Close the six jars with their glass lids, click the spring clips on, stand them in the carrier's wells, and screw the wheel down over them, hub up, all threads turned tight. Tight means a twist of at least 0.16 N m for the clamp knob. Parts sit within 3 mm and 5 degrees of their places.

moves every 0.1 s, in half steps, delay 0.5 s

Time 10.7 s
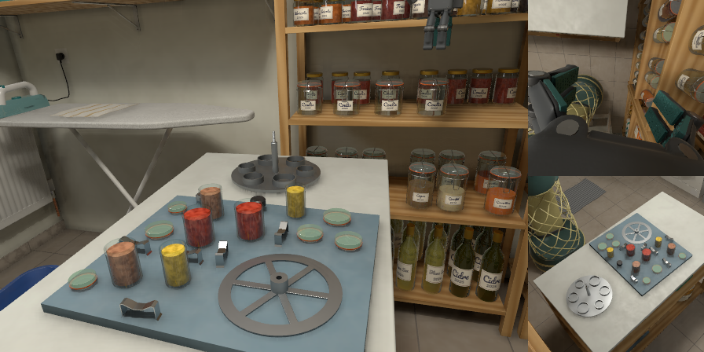C522 R616524513501600500549500587112e692390459

hold
B500500503
B500500512
B500500524
R497500497 B500500535
R496500496 B500500545
B500500554
B500500562
B500500569
R498498496 B500500574
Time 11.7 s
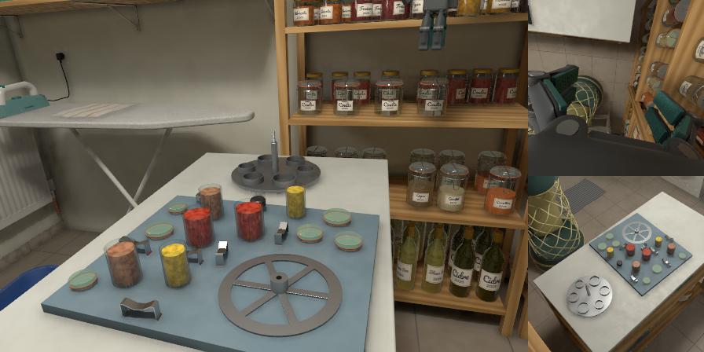C522 R607524506500600499543500590112e686390457

B500500576
B500500577
B500500576
B500500573
B500500568
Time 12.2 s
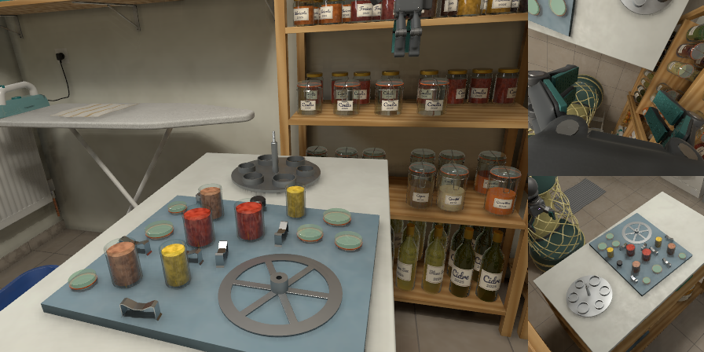C522 R577524472501600500520500598112e666390444

B500500562
R501500501 B500500555
B500500544
B500500534
R502500504 B500500523
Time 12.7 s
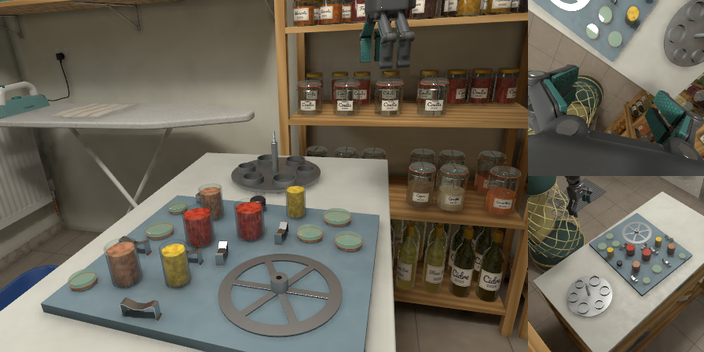C522 R553524426501600500492500600112e647390424

B500500511
R502498504 B504500500
B513500491
B525500483
B536499476
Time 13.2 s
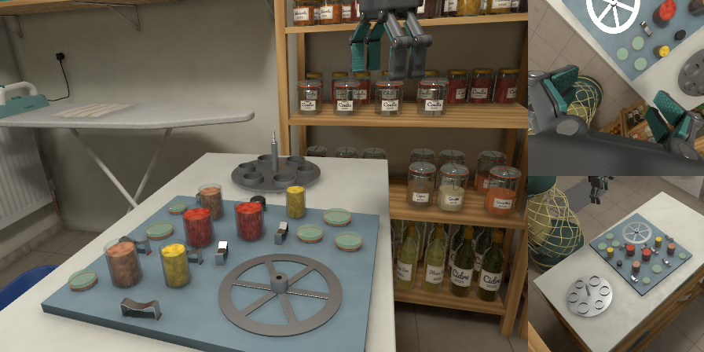C522 R547524399501600500477500597112e639390411

R494504500 B546499469
B553498466
B559498462
B562498462
B562498461
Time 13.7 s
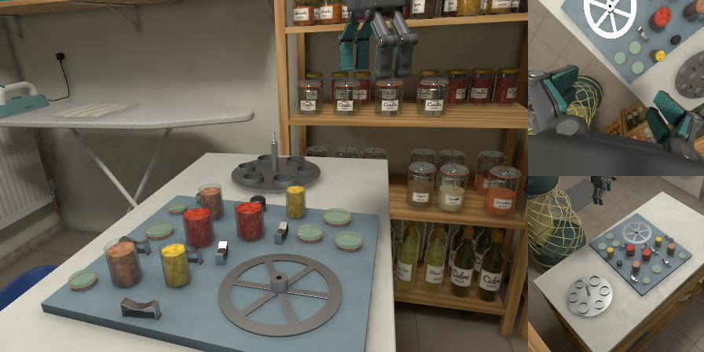C522 R538523405500600500481500598112e631390413

B560498462
B554498465
B547498469
B538499477
B528499485
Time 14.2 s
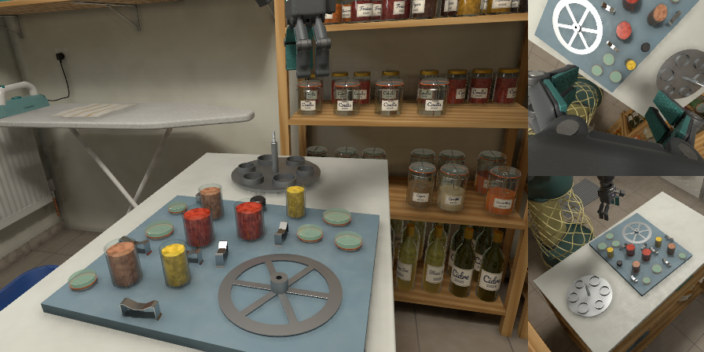C522 R514524426501600500495500600112e607390421

R502498494 B516500490
hold
hold
R503496500
hold
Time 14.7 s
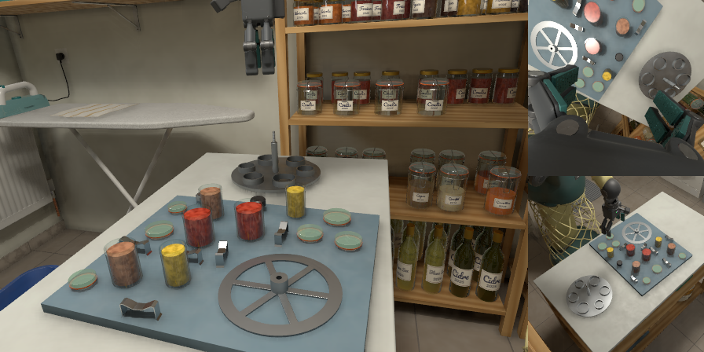C522 R498524444501600500506500600112e590390429

hold
hold
hold
hold
hold
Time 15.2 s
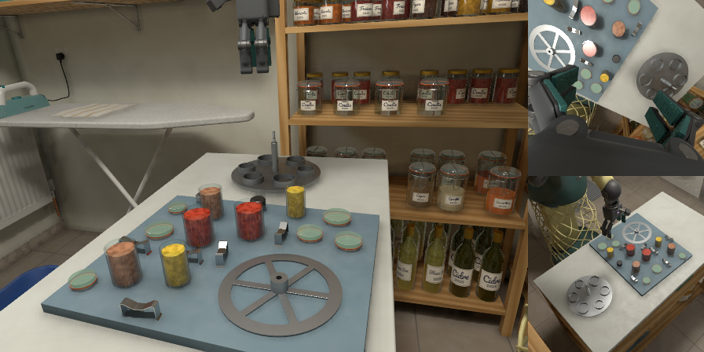C522 R497524444501600500506500600112e589390429

R501504499500500500460
R504508493501500501460
R509520487501500501460
R514534478500500500460
R519552469
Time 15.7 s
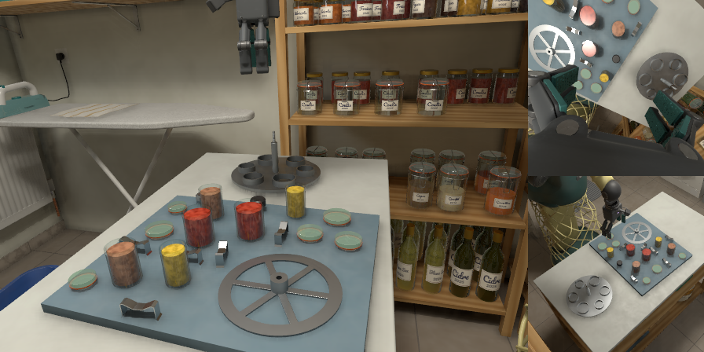C522 R497524445501600500506500600112e589390429

R526568462500498500500
R531580453
R532584449
R534588447
R535590448499498501500
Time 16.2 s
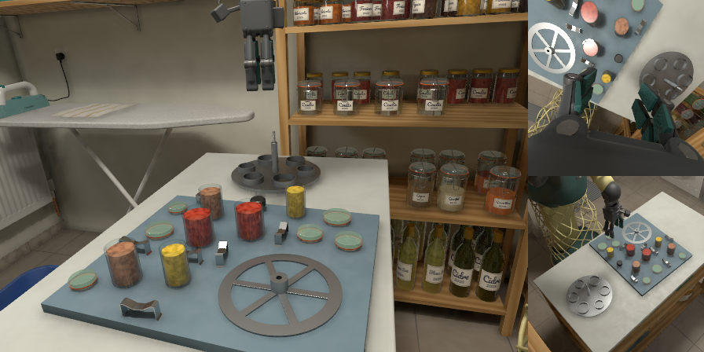C522 R500531440500600500506500600063e587391427

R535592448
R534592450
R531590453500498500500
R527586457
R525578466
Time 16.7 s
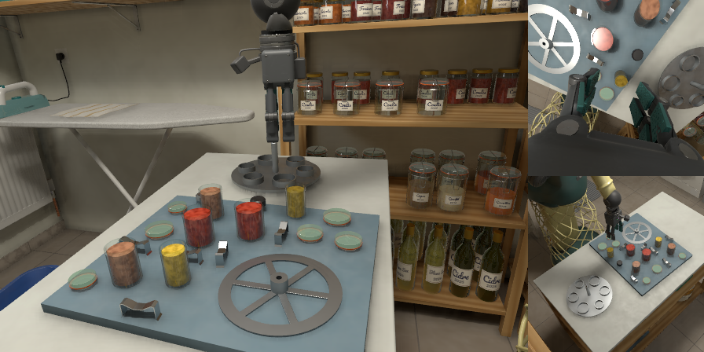C522 R509555427500600500505500600063e576397420

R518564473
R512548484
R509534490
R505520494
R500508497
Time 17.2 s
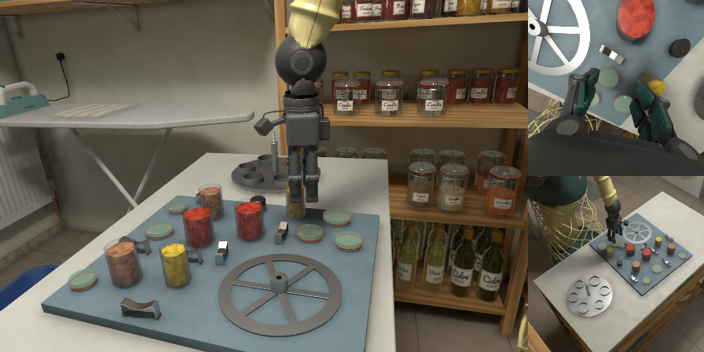C522 R518579415500600501504499600063e560409413

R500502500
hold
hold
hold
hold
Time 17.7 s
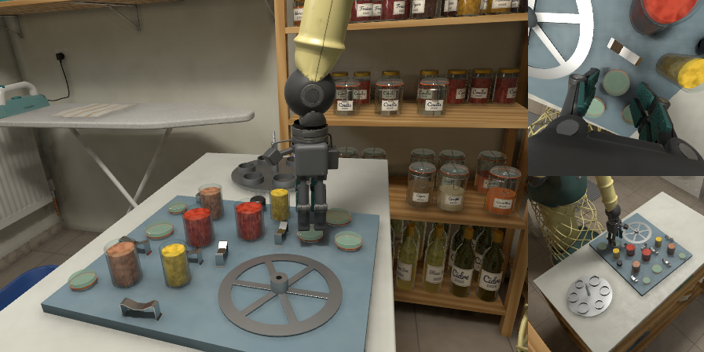C522 R519588412500600500504500600063e554415411

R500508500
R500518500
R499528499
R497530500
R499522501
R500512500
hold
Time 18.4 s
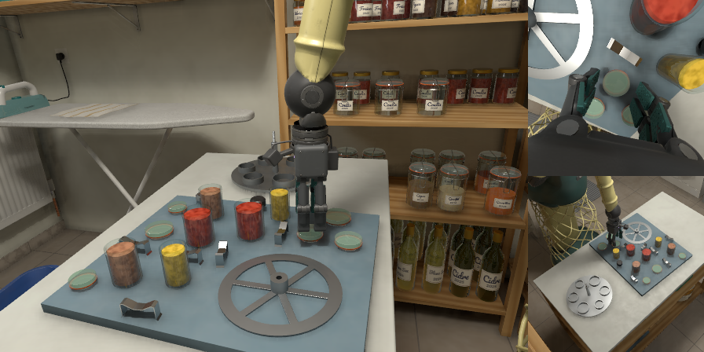C522 R519589412500600500504500600063e553416412

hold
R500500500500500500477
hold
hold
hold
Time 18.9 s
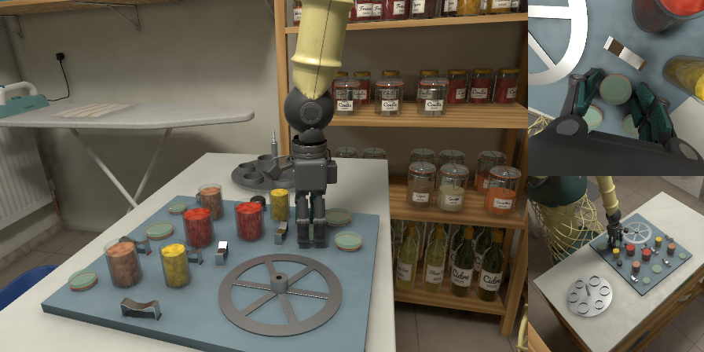C522 R519595412500600500504500600063e549420412

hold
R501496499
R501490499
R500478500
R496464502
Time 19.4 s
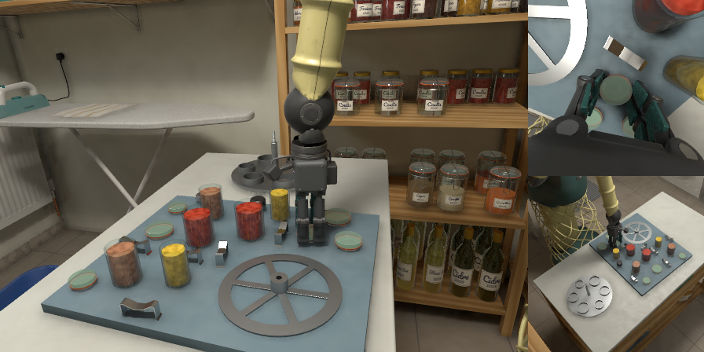C522 R519595412500600500504500600049e549420412

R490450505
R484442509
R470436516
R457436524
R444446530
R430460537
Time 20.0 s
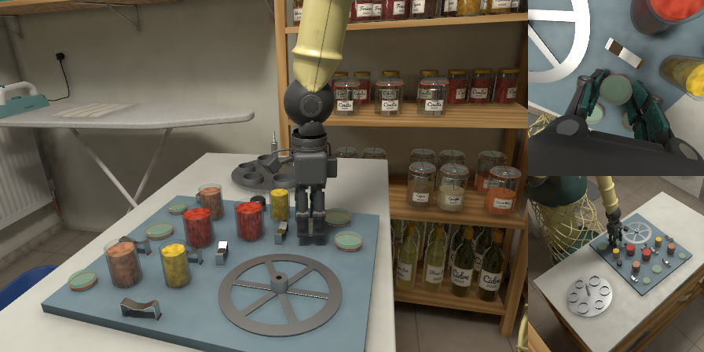C522 R519589413500600500504500600048e554415412

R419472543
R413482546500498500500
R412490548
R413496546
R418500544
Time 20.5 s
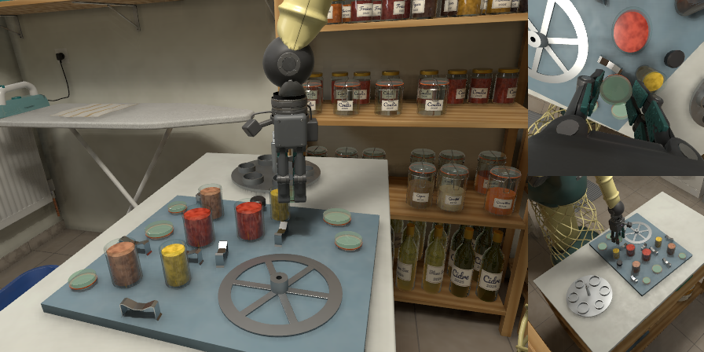C522 R507573419500600500504500600048e561408417

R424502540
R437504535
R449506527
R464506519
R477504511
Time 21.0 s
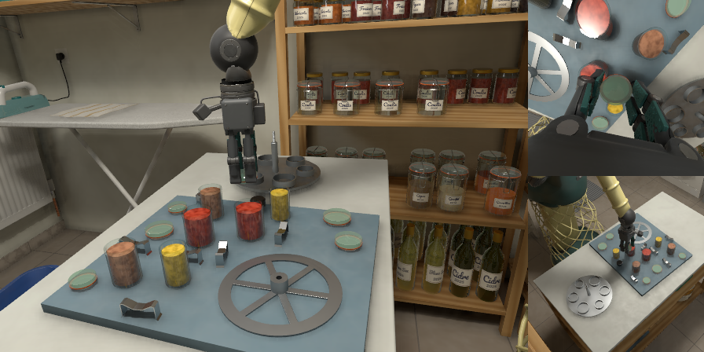C522 R486570430501600499503500600048e555414425

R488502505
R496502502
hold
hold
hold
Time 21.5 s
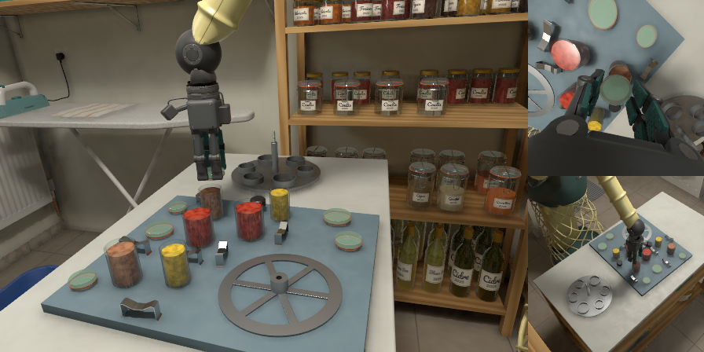C522 R469572439501600500503500600048e547423430

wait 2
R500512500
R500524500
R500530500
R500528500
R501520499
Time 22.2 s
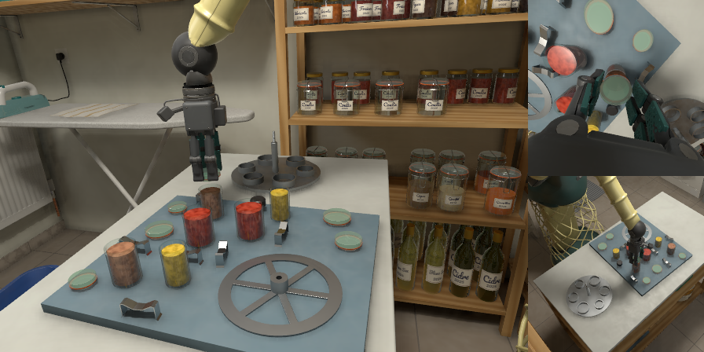C522 R468572440500600500503500600048e547424431

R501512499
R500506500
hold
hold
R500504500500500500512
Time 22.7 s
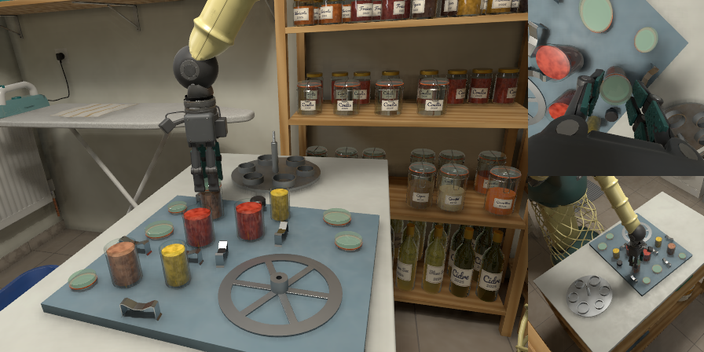C522 R468579440500600500503500600048e544427431

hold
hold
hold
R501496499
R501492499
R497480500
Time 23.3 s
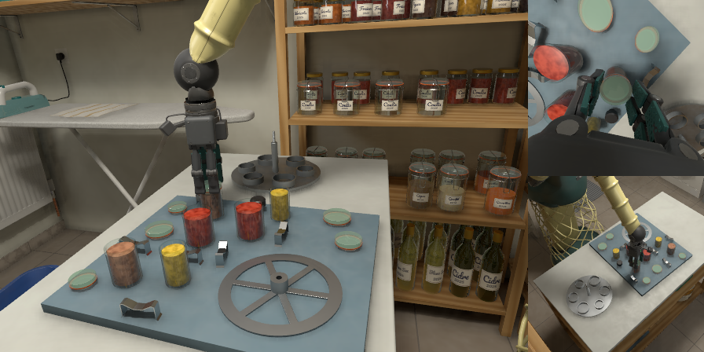C522 R468580440500600500503500600053e543428431

R496466502
R489458506
R478456510500498500500
R463468515500496500496
R449488521500496500500
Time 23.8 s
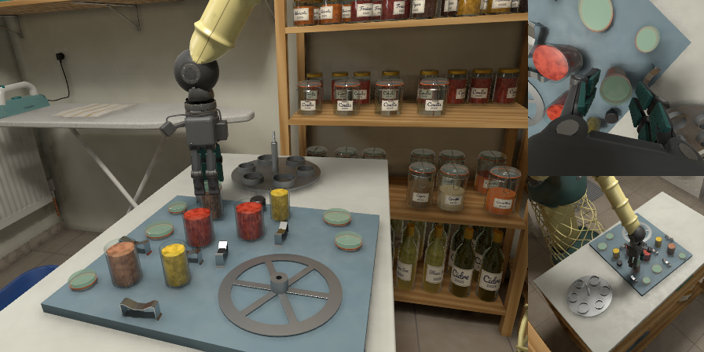C522 R468579440500600500503500600061e544427431

R442516523500496500500
R441544525500496500500
R449562521500496500500
R458564517
R472554510501498501500
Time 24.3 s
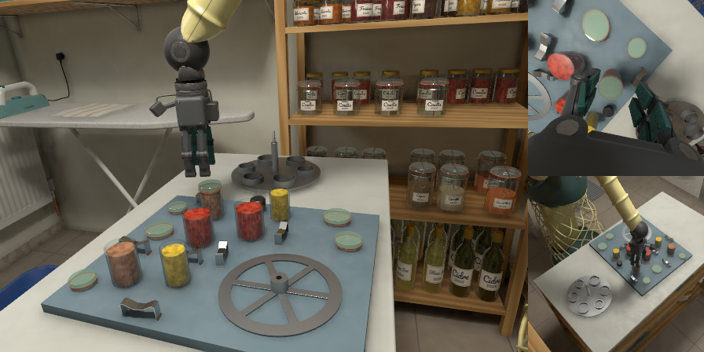C522 R461569443500600500501500600057e544427433

R485540505
R493526502
R499514499
R500506500
hold
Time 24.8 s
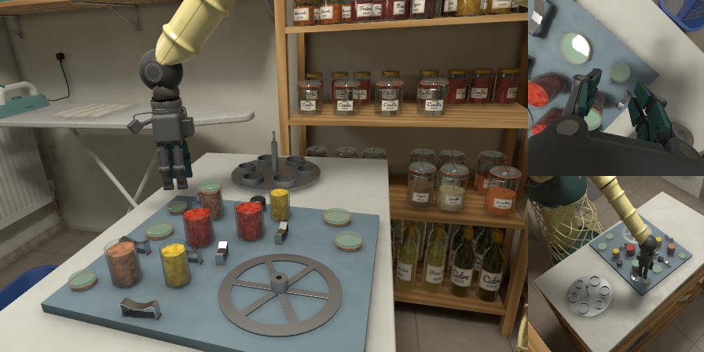C522 R447582449501600500498500600057e534444437

hold
hold
hold
hold
R499506499
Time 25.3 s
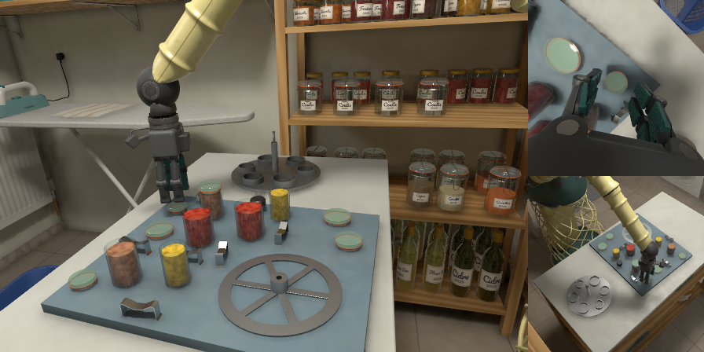C522 R446588449501600500498500600057e532447437

R499516499
R499528499
R499534499
R499526499
R500512500
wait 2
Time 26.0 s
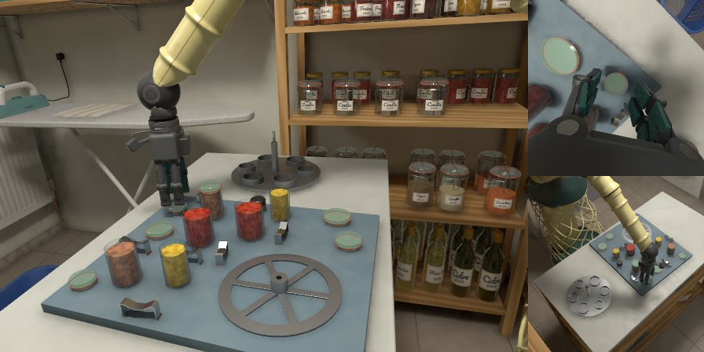C522 R446591449501600500498500600057e531449437

R501500499499500501477
hold
hold
hold
hold
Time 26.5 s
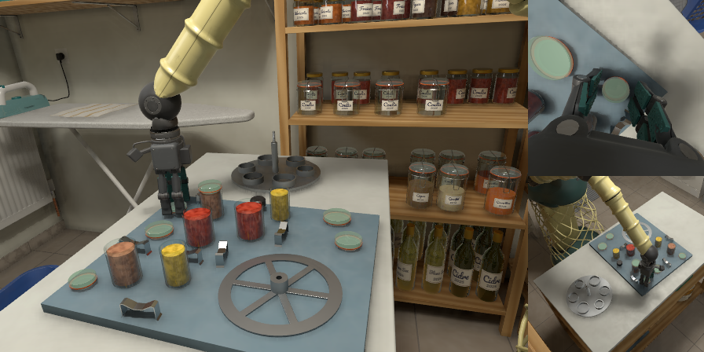C522 R446595449500600500498500600057e530452438

R499494499
R500488500
R501474499
R504460498
R511442497
R521432495
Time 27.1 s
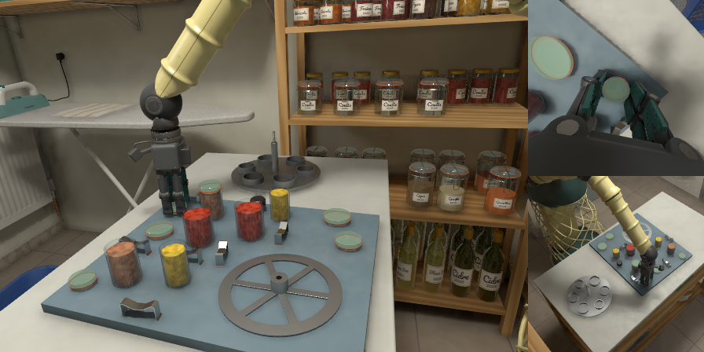C522 R446595449500600500498500600042e530451438

R535426491
R550428486501502499500
R567438482
R581450478
R594468476
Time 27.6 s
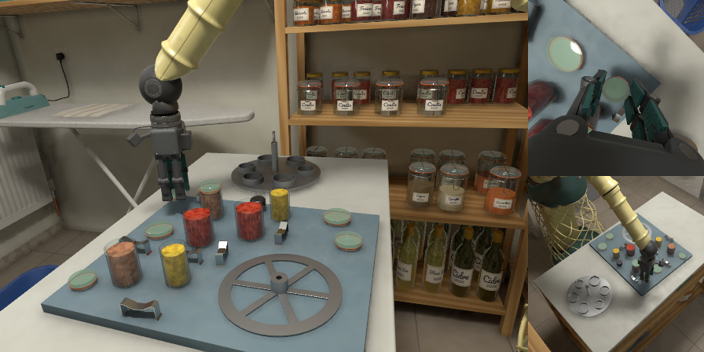C522 R448583448499600500498500600042e535442437

R602480473499502499500
R606492471
R606498471500502497500
R599504473
R591510476500502497500
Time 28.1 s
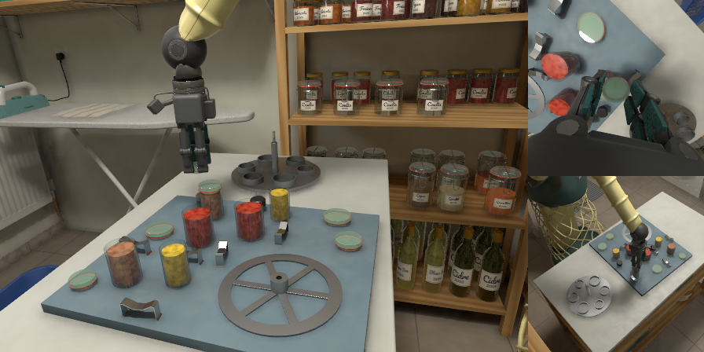C522 R467568443499600500498500600042e549421433

R577514480
R560516484500502500500
R542516489
R528514493
R514510496
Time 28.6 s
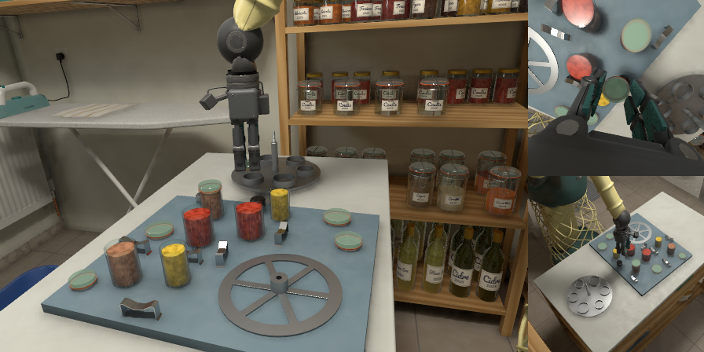C522 R495568436500600500500500600042e561409429

R505506497
hold
hold
hold
hold
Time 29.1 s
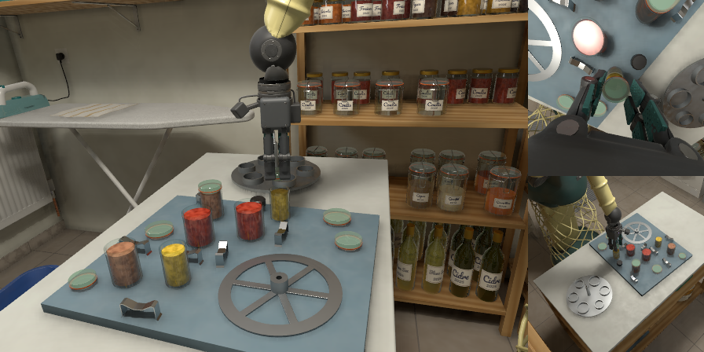C522 R505572433499600500501500600042e562408428

hold
R500510500
R500522500
R500530500
R500530500
R501522499
R501512499
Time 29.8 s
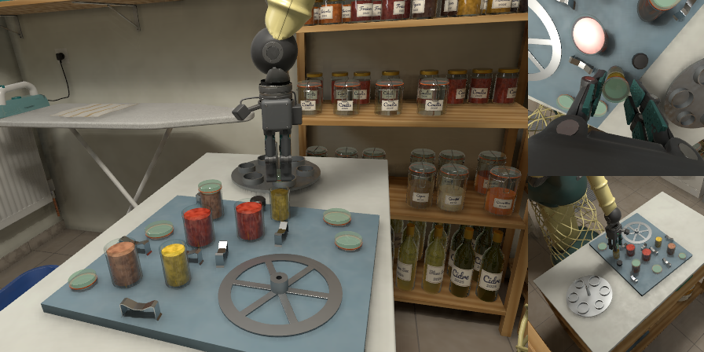C522 R506572433500600500501500600042e561408428

hold
hold
R500506500499500499511
hold
hold
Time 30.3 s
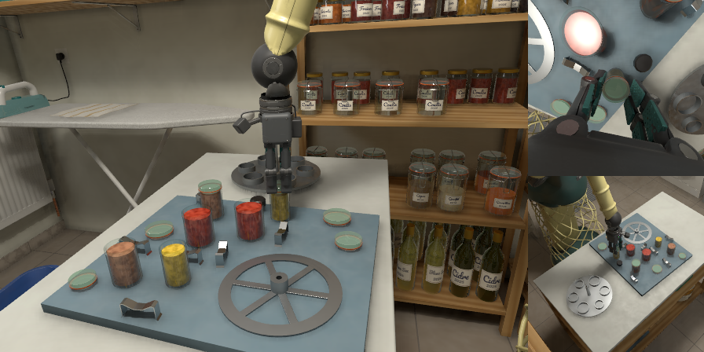C522 R506579433500600500501500600042e557412428

hold
R501494499
R501492499
R501486499
R507476498
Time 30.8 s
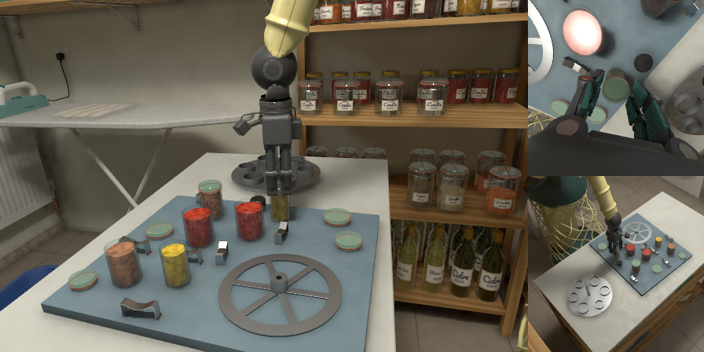C522 R505580433500600500501500600053e556413428

R517466496
R528462493
R541466491500500500517
R555476490500498500500
R564494488
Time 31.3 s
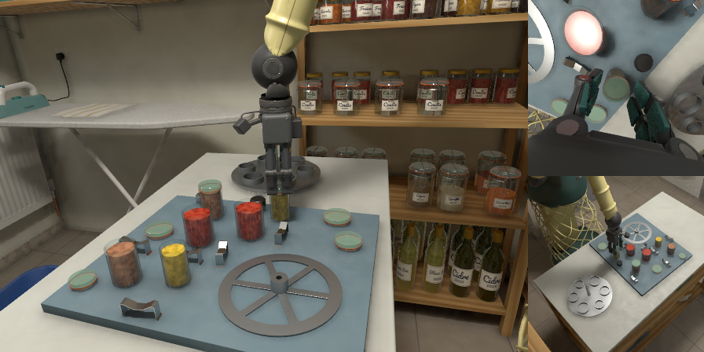C522 R506577433500600500501500600053e559411428

R571516486
R569538486500498500500
R560552487
R548556489
R535552494
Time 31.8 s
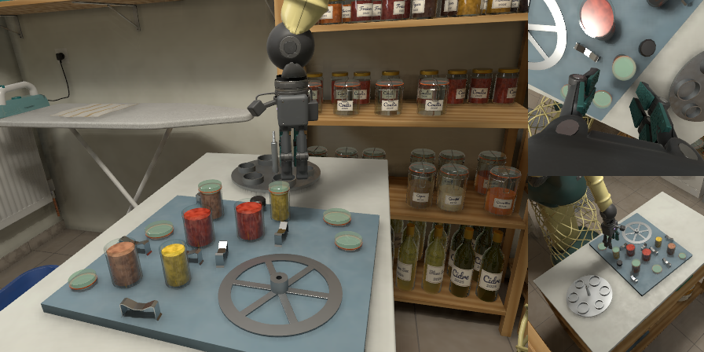C522 R517569431499600500500500600070e569402426

R522542496
R513532498
R504520498
R501510499
R500504500
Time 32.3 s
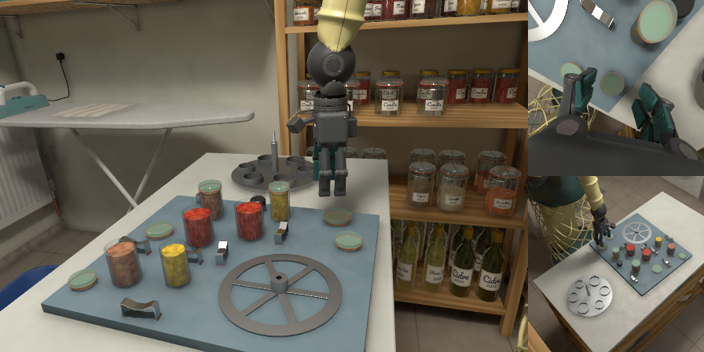C522 R533581427499600500499500600070e562408426

hold
hold
hold
hold
hold
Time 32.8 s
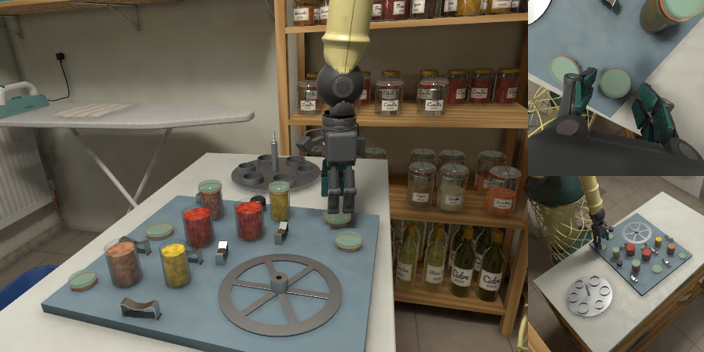C522 R535588427500600500499500600070e557412426

R501508499
R500518497501498499500
R499528499
R499532499500500500500
R501526499
R503514500
hold
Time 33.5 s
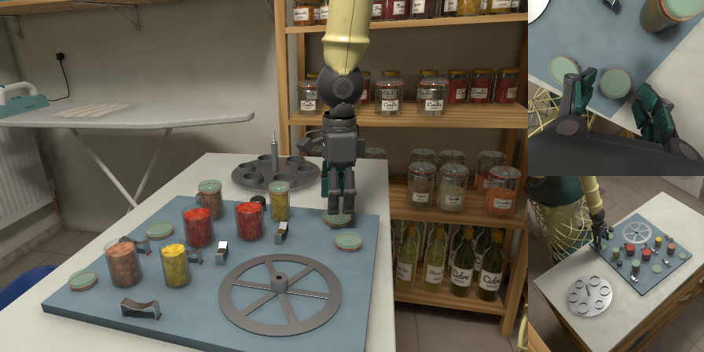C522 R535589427500600500499500600070e556413425

R500500500
R500500500500500500477
R500500500
hold
hold
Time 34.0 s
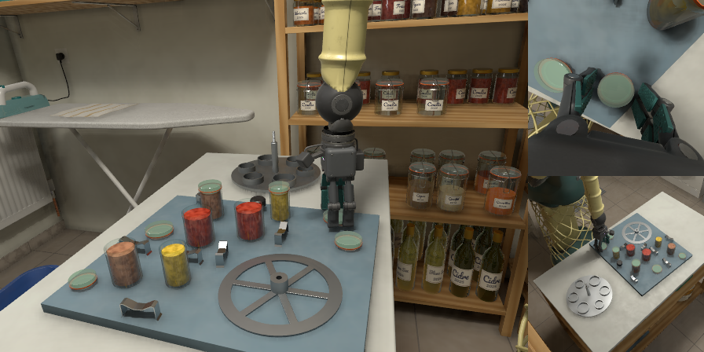C522 R535595427500600500499500600070e551418426

hold
R500496500
R500490500
R501478499
R499464499
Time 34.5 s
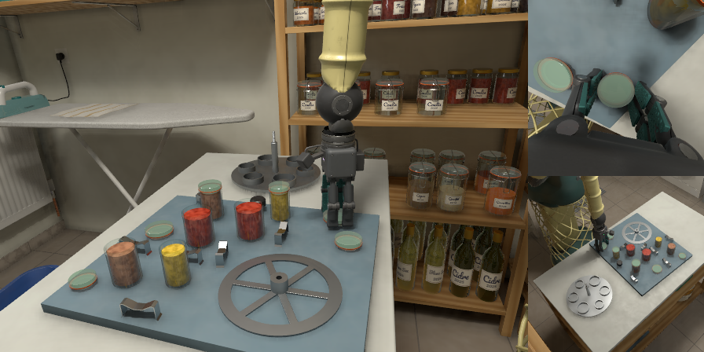C522 R535595427500600500499500600056e551418426

R490450496
R481440494
R467436492
R453436490
R437446487
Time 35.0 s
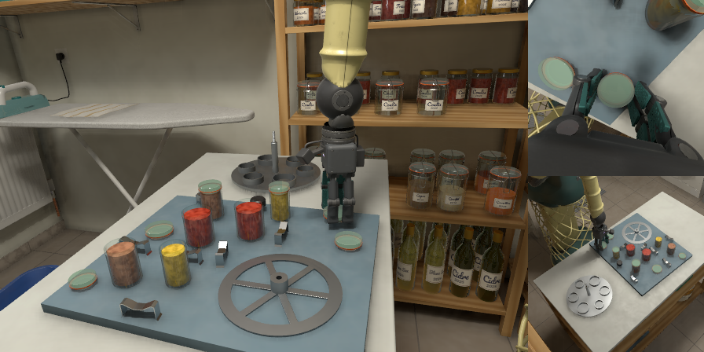C522 R535591427500600500499500600056e555414425

R425458482
R414472479
R407482478
R409492478e470524479
R417498482e469526481
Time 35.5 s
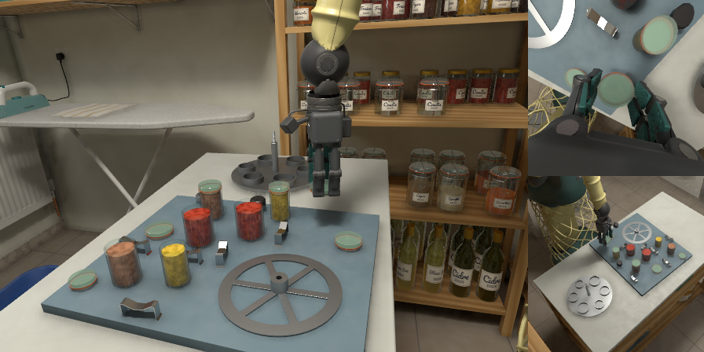C522 R524575425500600500499500600056e566404422

R431504484
R445506486
R460506491
R474504493
R487504497
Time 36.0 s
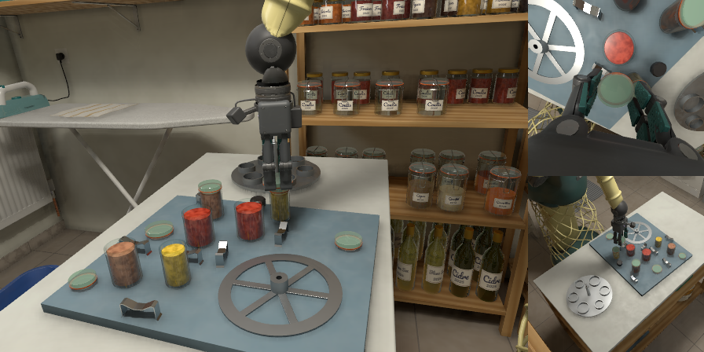C522 R500570419501600500499500600056e560409417

R494502498
hold
hold
hold
hold
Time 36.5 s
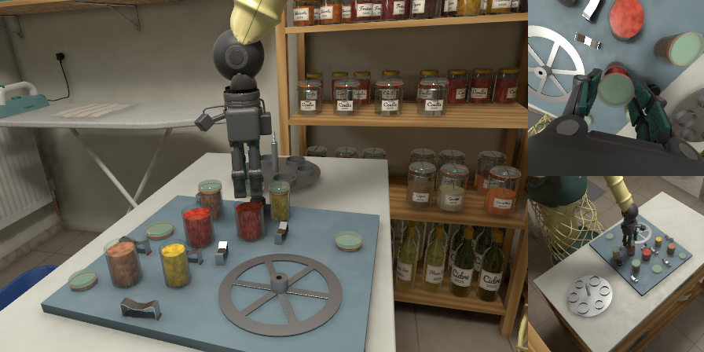C522 R490572417500600500499500600056e555413415

hold
R501510501
R501524501
R500530500
R500528500
R500520500
R501512499
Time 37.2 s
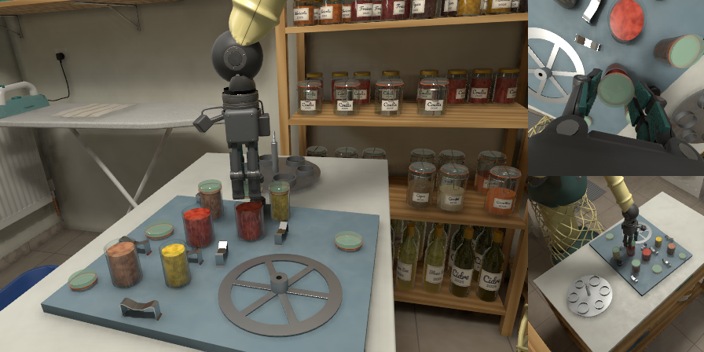C522 R490573417500600500499500600056e555414415

R501506499
hold
hold
R500504500500500500511
hold
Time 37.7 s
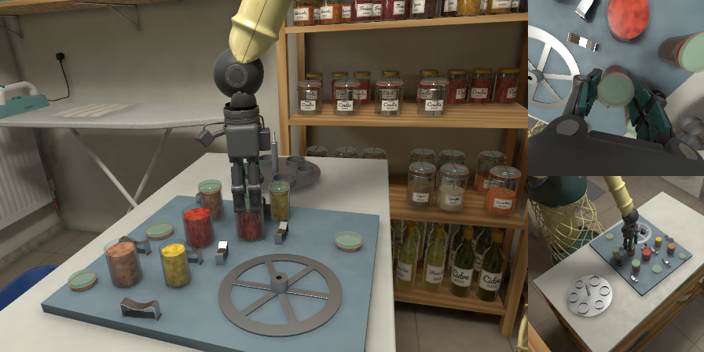C522 R490580417500600500499500600056e551418416

hold
hold
R503496500
R501492499
R504482498
R511472497
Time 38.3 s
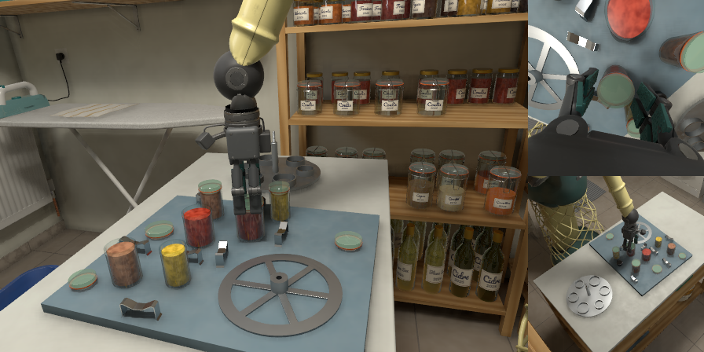C522 R490580417500600500499500600067e550418416

R525466493
R540464488
R558474482500498500496
R572486479
R584504475500498500500
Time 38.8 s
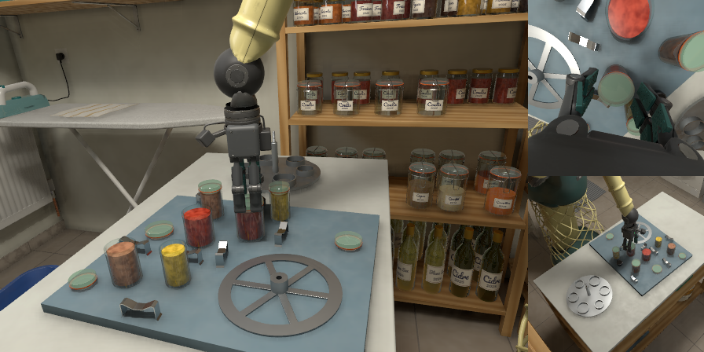C522 R491578417500600500499500600067e553416415

R592524472
R593540471500498497500
R588546474500496497500
R578546476
R568542480
